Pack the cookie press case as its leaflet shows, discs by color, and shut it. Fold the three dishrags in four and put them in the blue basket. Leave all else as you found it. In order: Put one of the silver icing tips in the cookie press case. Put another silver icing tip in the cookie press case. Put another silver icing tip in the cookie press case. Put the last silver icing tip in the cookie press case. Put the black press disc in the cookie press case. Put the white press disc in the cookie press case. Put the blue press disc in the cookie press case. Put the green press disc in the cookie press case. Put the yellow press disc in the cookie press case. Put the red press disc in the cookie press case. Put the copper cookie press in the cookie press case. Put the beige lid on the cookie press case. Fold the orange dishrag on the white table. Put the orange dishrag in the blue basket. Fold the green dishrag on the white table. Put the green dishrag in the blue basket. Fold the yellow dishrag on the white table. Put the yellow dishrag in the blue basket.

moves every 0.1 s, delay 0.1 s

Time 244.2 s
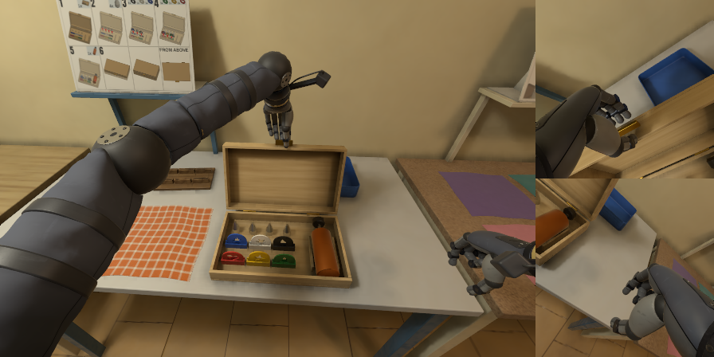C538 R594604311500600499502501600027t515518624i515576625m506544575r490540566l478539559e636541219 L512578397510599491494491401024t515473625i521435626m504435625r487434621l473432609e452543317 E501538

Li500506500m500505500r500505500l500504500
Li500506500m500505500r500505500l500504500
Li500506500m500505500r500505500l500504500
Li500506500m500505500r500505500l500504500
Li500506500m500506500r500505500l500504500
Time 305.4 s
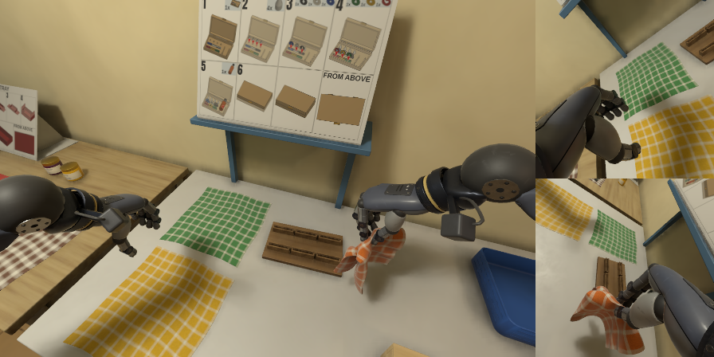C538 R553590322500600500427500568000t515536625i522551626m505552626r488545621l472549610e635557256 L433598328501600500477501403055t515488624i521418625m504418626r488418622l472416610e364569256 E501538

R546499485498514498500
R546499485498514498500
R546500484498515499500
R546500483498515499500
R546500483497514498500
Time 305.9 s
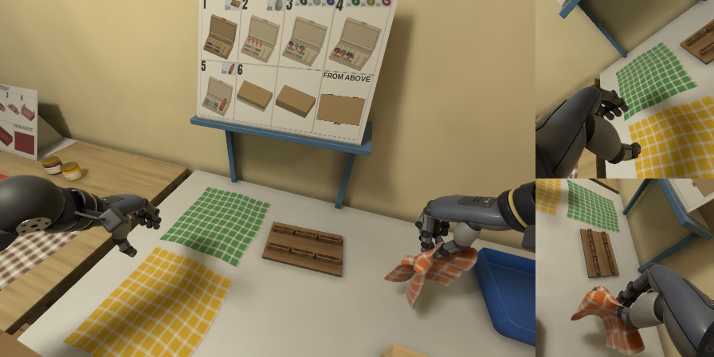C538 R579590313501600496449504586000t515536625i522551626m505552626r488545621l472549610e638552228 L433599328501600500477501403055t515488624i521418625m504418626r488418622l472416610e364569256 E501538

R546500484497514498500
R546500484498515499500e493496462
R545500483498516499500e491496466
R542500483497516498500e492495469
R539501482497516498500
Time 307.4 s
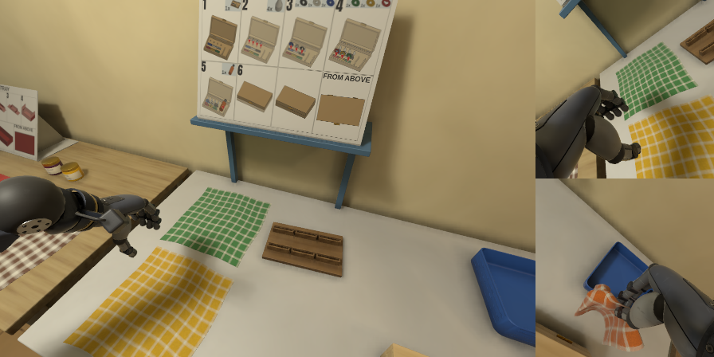C538 R637594284493598480534521592000t514536625i522551626m505552626r488545621l472549610e625544190 L433599328501600501477501403055t515488624i521418625m504418626r488418622l472416610e364569256 E501538

R518514489
R511513493498500501500
R505508497
hold
hold
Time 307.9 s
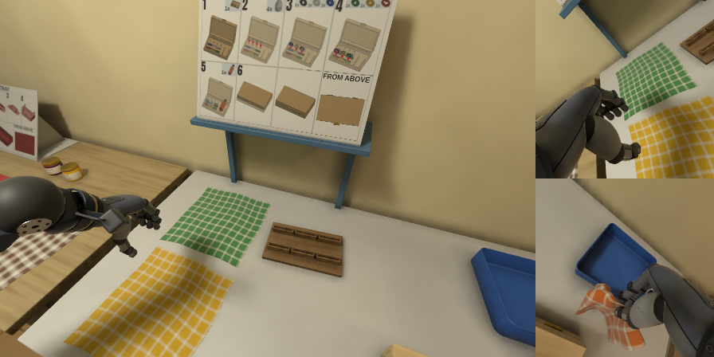C538 R644600279491597477535524590000t514536625i522550626m505552626r488545621l472549610e624543190 L433599328500600501477501403055t515488624i521418625m504418626r488418622l472416610e364569256 E501538

hold
hold
hold
R500500500
hold
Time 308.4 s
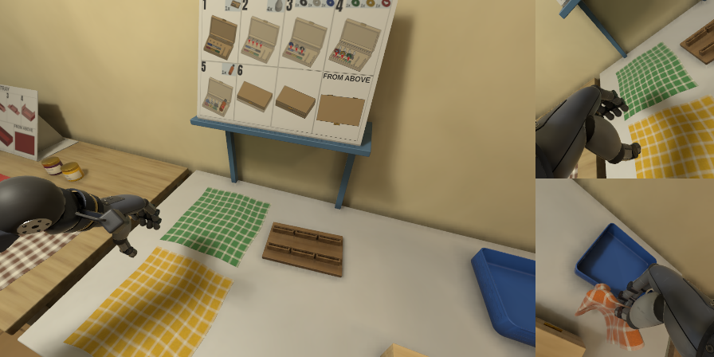C538 R644600279491597477535524590000t514536625i522550626m505552626r488545621l472549610e625543190 L433599328500600500477501403055t515488624i521418625m504418626r488418622l472416610e364569256 E501538

hold
hold
hold
hold
hold
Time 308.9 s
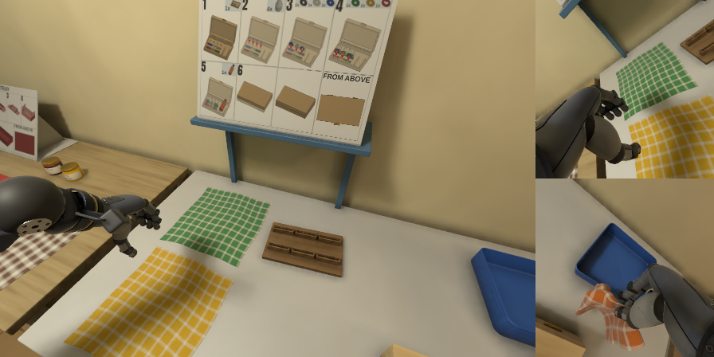C538 R644600279491597477535524590000t514536625i522550626m505552626r488545621l472549610e625543190 L433599328500600501477501403055t515488624i521418625m504418626r488418622l472416610e364569256 E501538

hold
hold
hold
E486500
E460500
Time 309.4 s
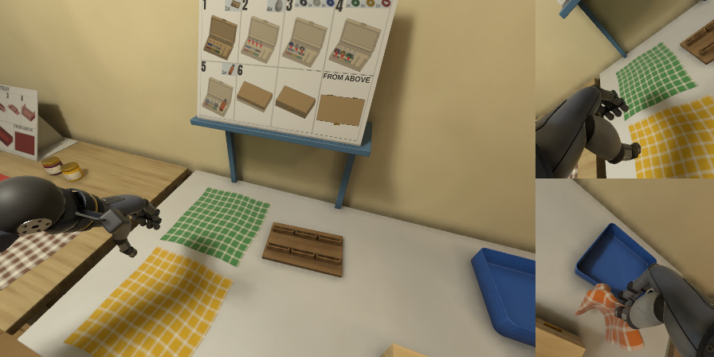C538 R643600281492597477534524591000t514536625i522551626m505552626r488545621l472549610e625543191 L432599327500600501478501402055t515488624i521418625m504418626r488418622l472416610e364569254 E501538

E426500
E397499
E381499
E383499
E402500
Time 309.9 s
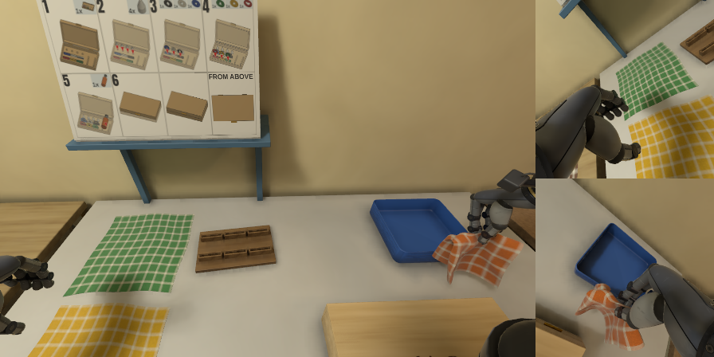C538 R599600345504597476484524596000t514536625i522550626m505552626r488545621l472549610e628543259 L392599281500600501530501405055t515488624i521418625m504418626r488418622l472416610e369569184 E471538

E435500
hold
hold
hold
hold
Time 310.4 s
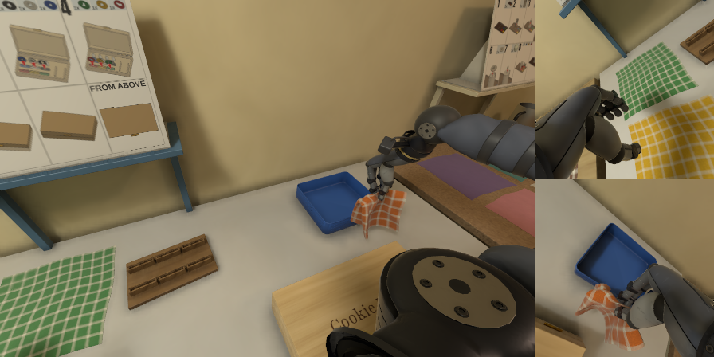C538 R570600365509597477463524590000t514536625i522550626m505552626r488545621l472549610e618543287 L384599255500600501550501414055t515488624i521418625m504418626r488418622l472416610e383569156 E458538

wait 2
R500502501
R499505502
R498509503
R498511505
R497512508499500500500
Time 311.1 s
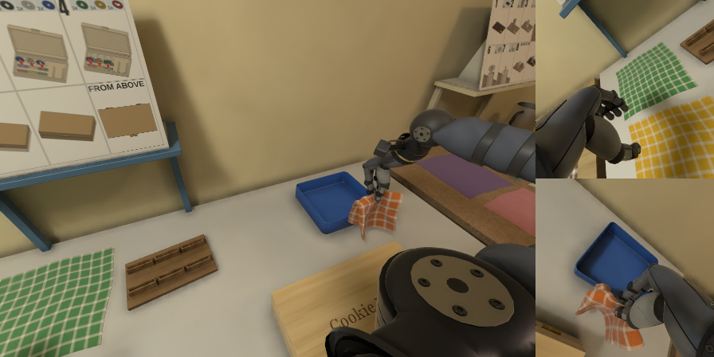C538 R570603366509597477463524590000t514536625i522551626m505552626r488545621l472549610e617544289 L384599255500600501550501414055t515488624i521418625m504418626r488418622l472416610e383569156 E458538

R495513510
R495512512
R494510513
R494509513
R494508514
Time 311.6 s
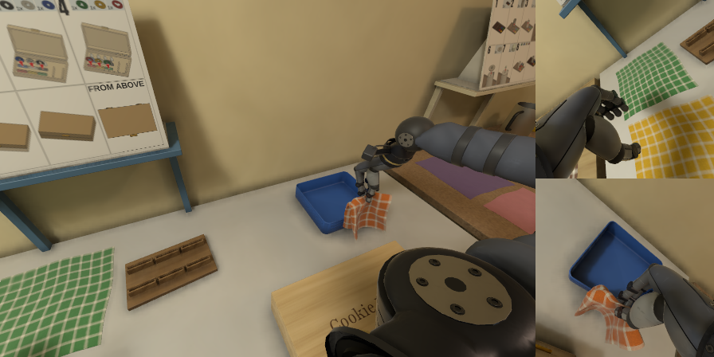C538 R567610373509597476463525589000t514536625i522550626m505552626r488545621l472549610e615545297 L384599255500600501550501414055t515488624i521418625m504418626r488418622l472416610e383569156 E458538

R494507515
R494507515
R494508515
R494508514
R494508514
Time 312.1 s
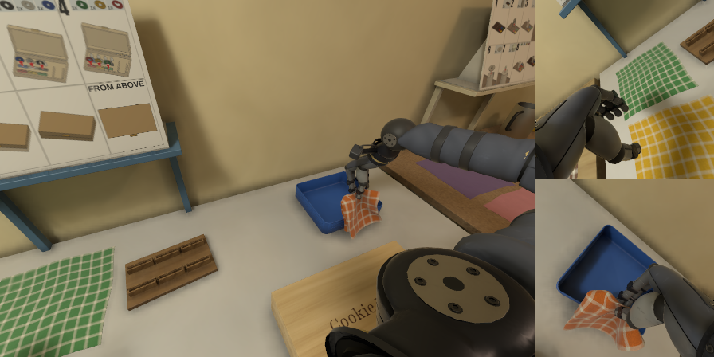C538 R563614381509597476463525589000t514536625i522551626m505552626r488545621l472549610e612547306 L384599255500600501550501414055t515488624i521418625m504418626r488418622l472416610e383569156 E458538

R494509514
R495509514
R495509514
R494510513501500500500
R494510513
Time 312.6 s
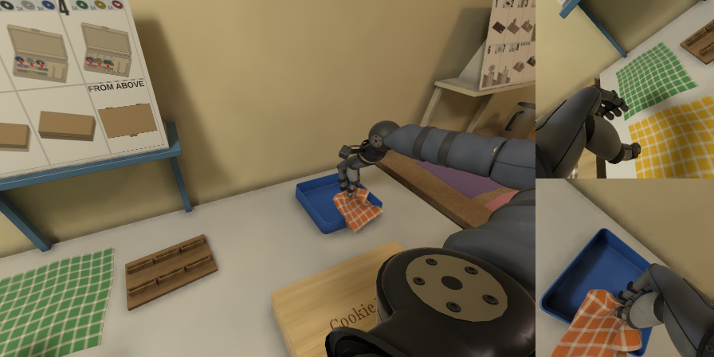C538 R560619389509597477463525590000t514536625i522551626m505552626r488545621l472549610e608549313 L384599255500600501550501414055t515488624i521418625m504418626r488418622l472416610e383569156 E458538

R495509514501500500500
R495510513
R495511513501500500500
R495511513
R495511512502500500500
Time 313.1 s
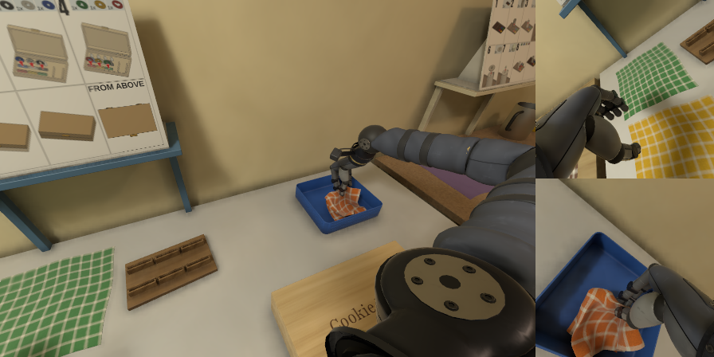C538 R557625396509597478463524590000t514536625i522551626m505552626r488545621l472549610e604552320 L384599255500600501550501414055t515488624i521418625m504418626r488418622l472416610e383569156 E458538

R495511511
R495512511502500501500
R495512511503500501500
R496511509
R497510507502500501500
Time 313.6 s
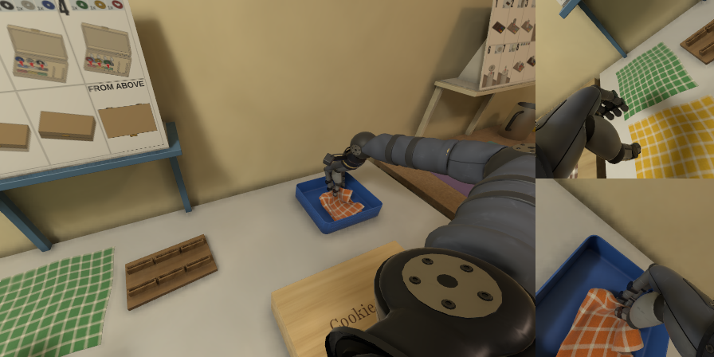C538 R555632403508598481463521591000t514536625i522551626m505552626r488545621l472549610e600554325 L384599255500600501550501414055t515488624i521418625m504418626r488418622l472416610e383569156 E458538

R498507506
R499505504
hold
hold
hold
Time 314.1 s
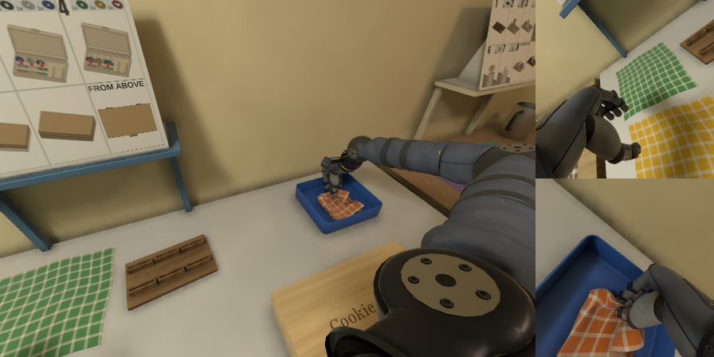C538 R554634404507598483463519591000t514536625i522551626m505552626r488545621l472549610e599555327 L384599255500600501550501414055t515488624i521418625m504418626r488418622l472416610e383569156 E458538

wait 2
R500499501t504528488i497485493m500492496r500501500l500501500
Rt502514494i498496498m499501498r499509501l498508501
R499499501t500498498i497510500m499510499r499516501l499514500
R499499501t499492500i496514500m499512499r499520502l500515500
R500498501t500489501i498516500m500511500r500512500
R500498501t500492501i499509499m500505500r500506499l501506499
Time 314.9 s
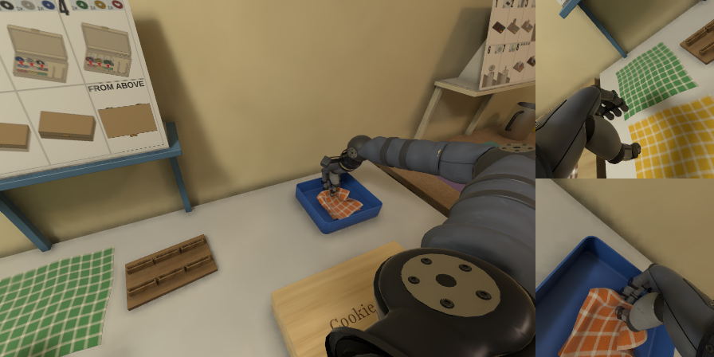C538 R554634405507598483463519591014t515532624i521561626m504563625r487563622l471564610e598555327 L384599255500600501550501414055t515488624i521418625m504418626r488418622l472416610e383569156 E458538

Rt500498500i500502500l501503499
R499499501r500501500
hold
Rm500500501
hold
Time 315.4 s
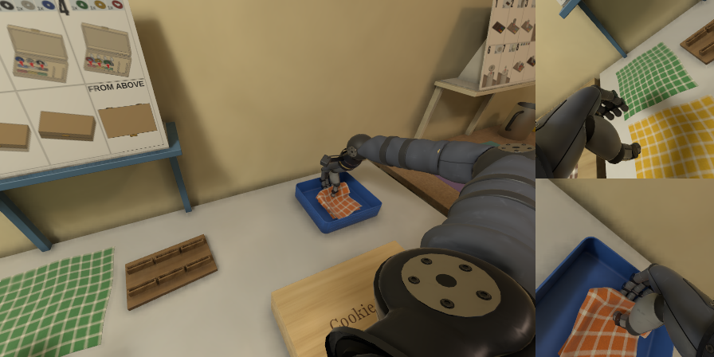C538 R554633405507598483463519591022t515528624i521565626m504566626r487566622l472568609e598555327 L384599255500600501550501414055t515488624i521418625m504418626r488418622l472416610e383569156 E458538

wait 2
R501497499502500501500t500492500i500508500m500508500r500508500l500508500
R501493499503500502500t500484500i500516500m500516500r500516500l500516500
R501491498504500502500t500485500m500515499
R500490498504500502500
R501489498504500501500
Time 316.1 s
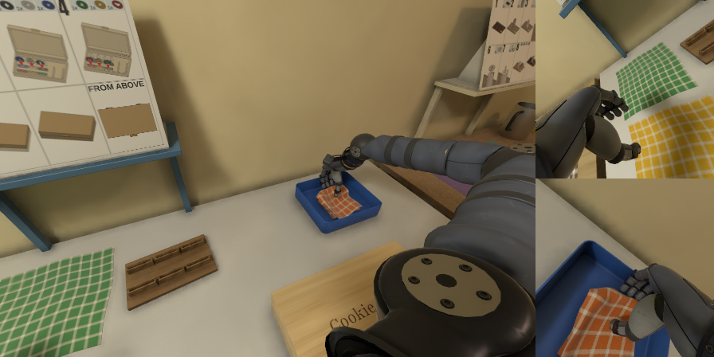C538 R554630405505599488462513592053t515513624i521581626m504581625r487581622l472584609e601553324 L384599255500600501550501414055t515488624i521418625m504418626r488418622l472416610e383569156 E458538

R501487498504500501500
R501484498504500502500
R500482499504500502500
R499480499504500502500e508500490
R499479497504500502500
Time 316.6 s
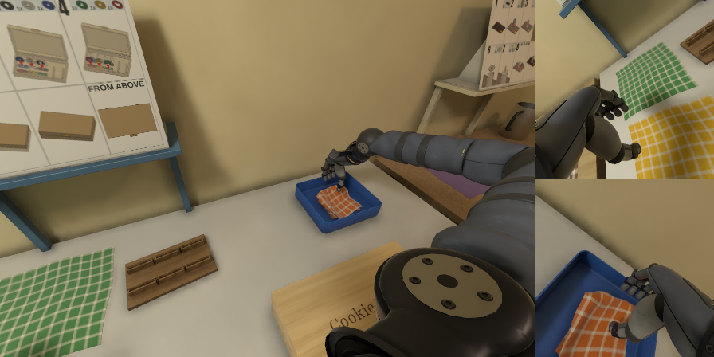C538 R554621404502600496462504592055t515512624i521581626m504582625r487582622l472584609e605552319 L384599255500600501550501414055t515488624i521418625m504418626r488418622l472416610e383569156 E458538

R498478495504500501500
R496478493502500501500
R494481493
R495486494500500500500
R497492497
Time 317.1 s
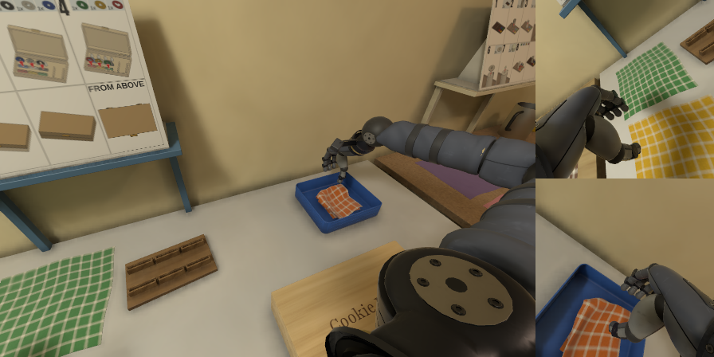C538 R552610401500600500462500593055t515512624i521581626m504582625r487582622l472584609e608550315 L384599255500600501550501414055t515488624i521418625m504418626r488418622l472416610e383569156 E458538

hold
hold
hold
E507500
R500500499 E528502
E560504
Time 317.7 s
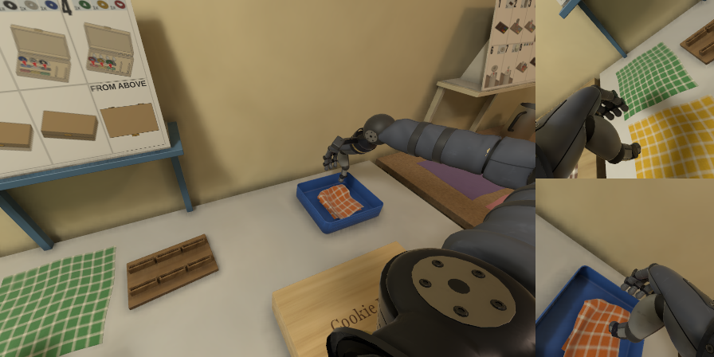C538 R557609399500600500465500594055t515512624i521581626m504582625r487582622l472584609e611550310 L385599259500600501547501412055t515488624i521418625m504418626r488418622l472416610e380569160 E460538

E593506
E620508
E635509
E638509
R500500500 E627509
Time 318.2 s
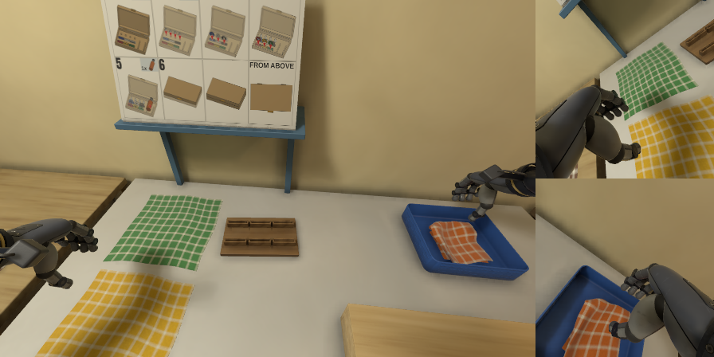C540 R645609334500600500526500596055t515512624i521581626m504582625r487582622l472584609e637550231 L423598321500600501487501401055t515488624i521418625m504418626r488418622l472416610e362568242 E496540

E604507
E571505
hold
hold
hold
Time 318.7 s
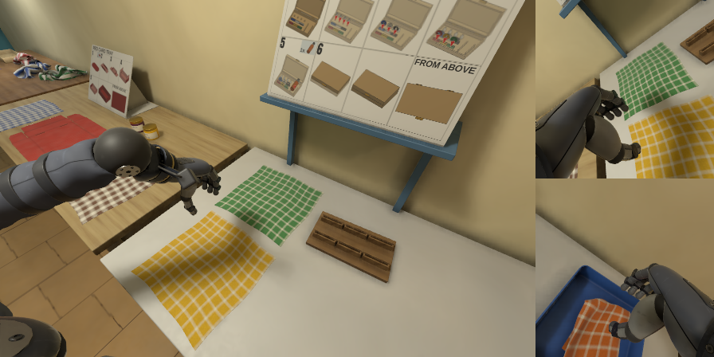C542 R673608272500600500561500580055t515512624i521581626m504582625r487582622l472584609e627549179 L463598343501600500451501413055t515488624i521418625m504418626r488418622l472416610e377568293 E518542

hold
hold
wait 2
R493500503
R485500507500499500500
R476499510
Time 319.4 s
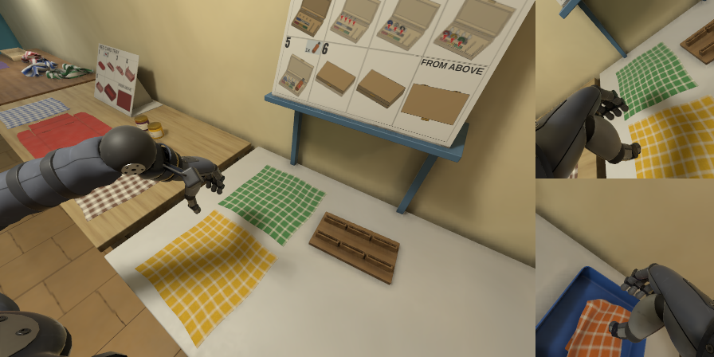C542 R670608272500600500561500580055t515512624i521581626m504582625r487582622l472584609e627549179 L463597343501600500450501413055t515488624i521418625m504418626r488418622l472416610e377568294 E518542

R469498513500498500500
R461499516500498500500
R455499519500498500500
R453499520500497500500
R453499520500497500500
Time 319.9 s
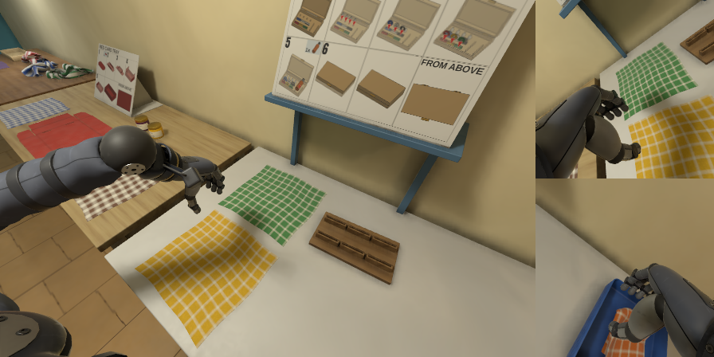C542 R649607281501600500557500582055t515512624i521581626m504582625r487582622l472584609e628549181 L463598343501600500450501413055t515488624i521418625m504418626r488418622l472416610e377568294 E518542

R453499520500497501500
R453499520500497501500
R453499520500497500500
R453499520500497500500
R454499522
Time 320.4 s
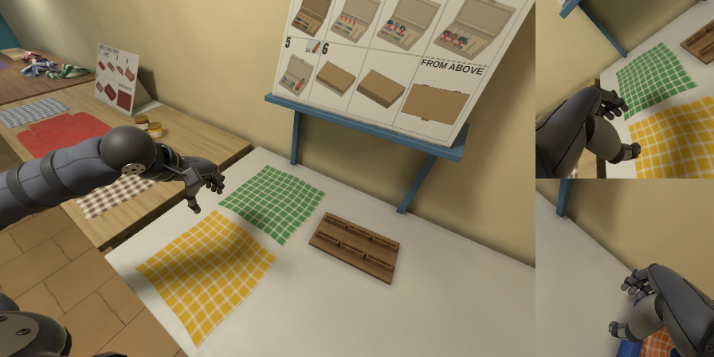C542 R625607291500600500553500585055t515512624i521581626m504582625r487582622l472584609e632552190 L463597343501600500450501413055t515488624i521418625m504418626r488418622l472416610e377568294 E518542

R455500523500498500500 L500500501
R455501524500498500500e509511547 L501502505500501500500
R456501526500498501500e505509552 L502503510
R457501529e501511557 L504505517500502500500
R458502530e497512559 L505506523500503500500
